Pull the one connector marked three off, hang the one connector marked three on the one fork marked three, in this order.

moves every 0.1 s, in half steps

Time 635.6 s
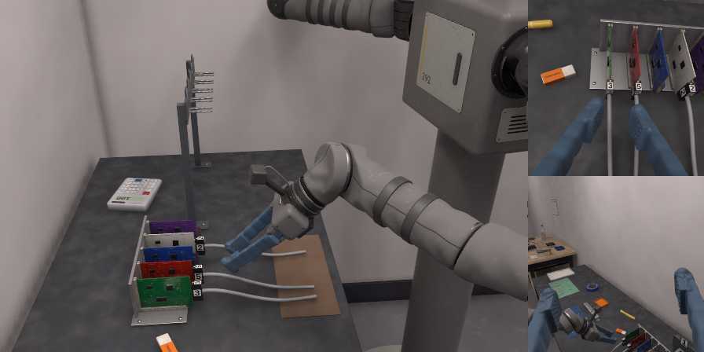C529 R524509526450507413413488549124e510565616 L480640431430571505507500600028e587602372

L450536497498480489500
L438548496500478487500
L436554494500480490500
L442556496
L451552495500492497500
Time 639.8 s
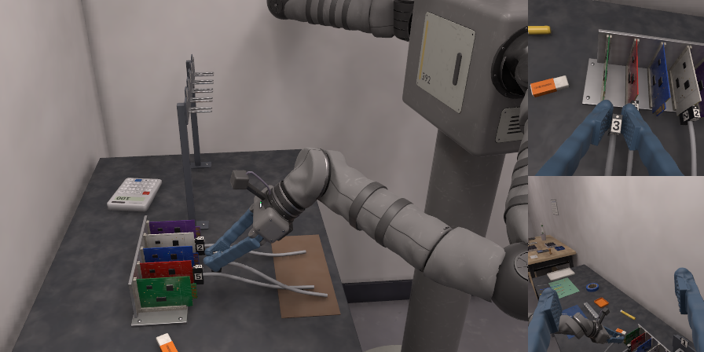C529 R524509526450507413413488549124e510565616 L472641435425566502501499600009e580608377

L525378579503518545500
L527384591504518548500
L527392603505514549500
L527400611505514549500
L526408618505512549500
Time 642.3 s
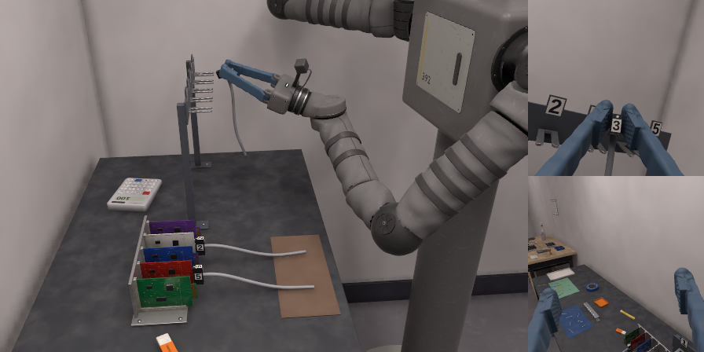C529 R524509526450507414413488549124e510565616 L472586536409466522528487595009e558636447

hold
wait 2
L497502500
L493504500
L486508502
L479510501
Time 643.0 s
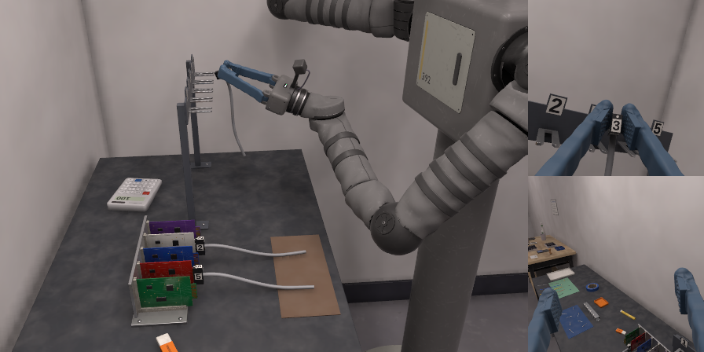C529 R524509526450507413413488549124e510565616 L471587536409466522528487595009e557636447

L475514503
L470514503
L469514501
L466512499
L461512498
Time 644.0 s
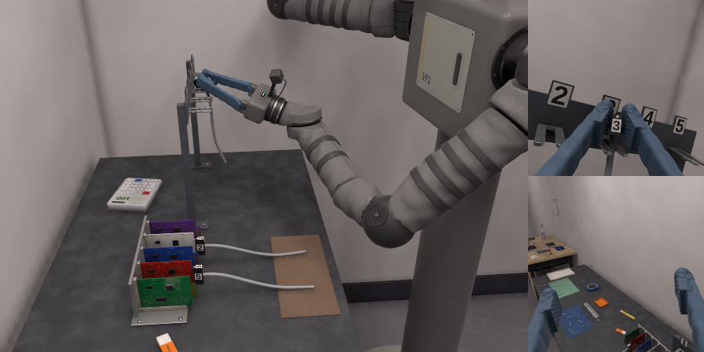C529 R524509526450507414413488549124e510565616 L459592535409465522528487595009e554632448

hold
L500502500
hold
hold
L500500500500500500510
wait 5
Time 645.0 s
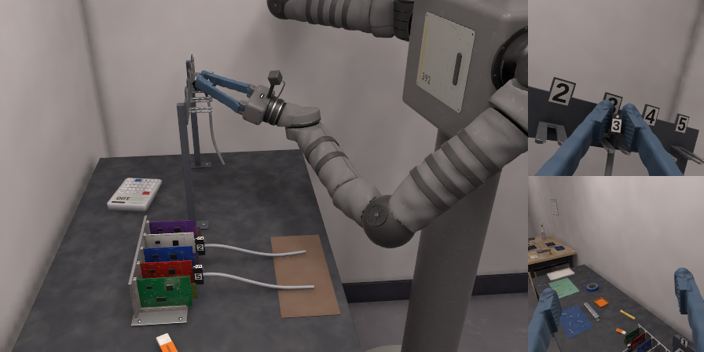C529 R524509526450507413413488549124e510565616 L458592535409466522528487595009e554632448

hold
hold
L506500499
L512500497
L533500493
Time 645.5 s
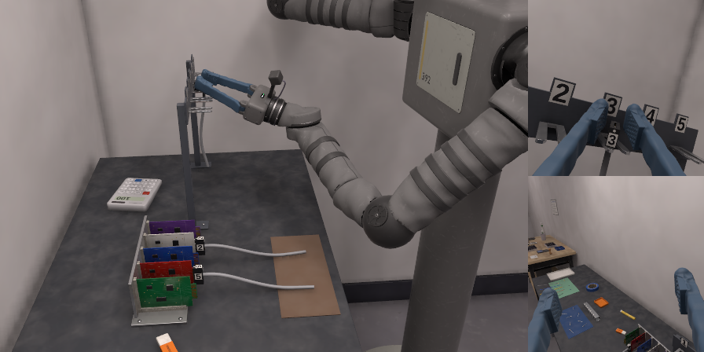C529 R524509526450507413413488549124e510565616 L459592535409466522528487595019e554633448

L558500486
L586502480500500500540
L608500474500500500540
L603500473502500501540e551536466
L586500480502500501540e541526473
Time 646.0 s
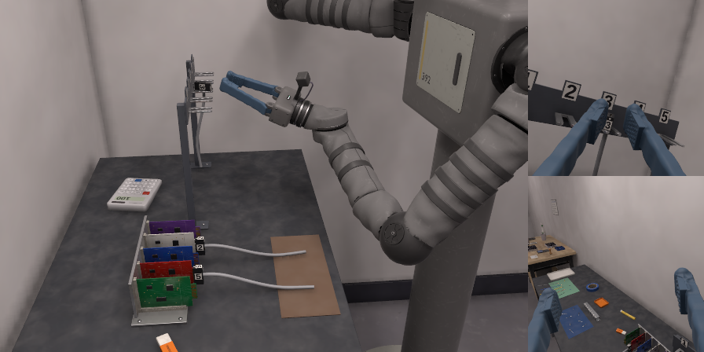C529 R524509526450507413413488549124e510565616 L476592531409466522528487595023e562639442

L555500487502498501540
L529500492500498500525
hold
hold
hold
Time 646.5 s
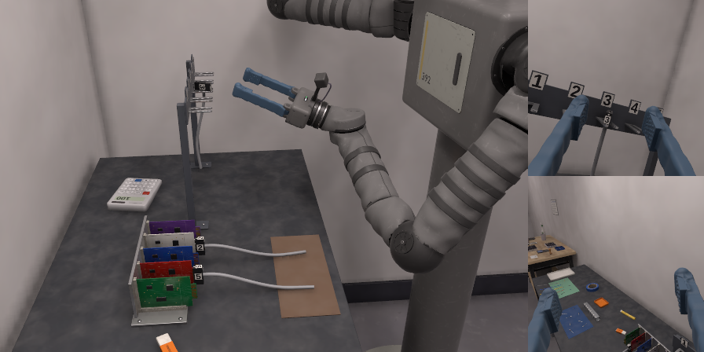C529 R524509526450507413413488549124e510565616 L483592530408466522527487595069e566641440

hold
hold
hold
hold
hold
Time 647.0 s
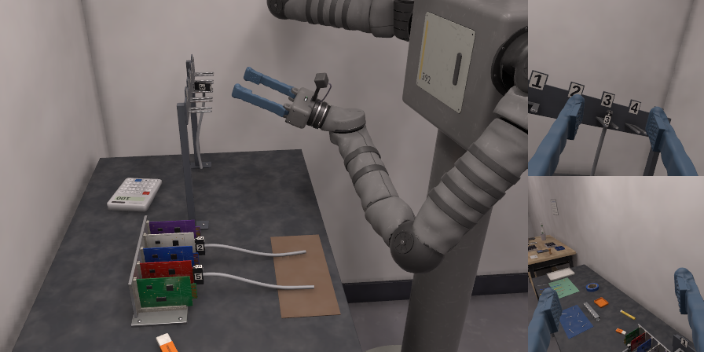C529 R524509526450507413413488549124e510565616 L483592530408466521527487595070e566641440

hold
hold
hold
hold
hold
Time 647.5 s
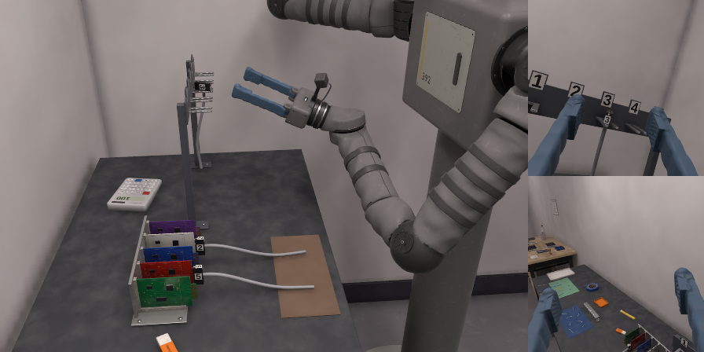C529 R524509526450507413413488549124e510565616 L483592530408466521527487595070e566641440

done
